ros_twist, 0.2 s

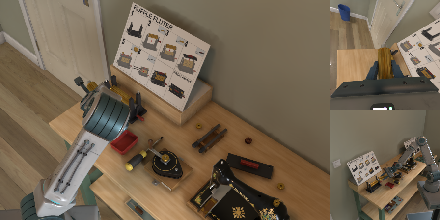R 584 -119 213, 81 7 -58, 41 -77 49, 37. Base. Camera -469 -313 1305, 66 -4 -75, -6 -100 0

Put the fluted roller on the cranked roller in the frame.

twist: {linear: {x: 0.000, y: 0.000, z: 0.000}, angular: {x: 0.00, y: 0.00, z: 0.00}}
gripper: {position: 0.000}
cmd_vel: {linear: {x: 0.201, y: 0.000}, angular: {z: 0.00}}
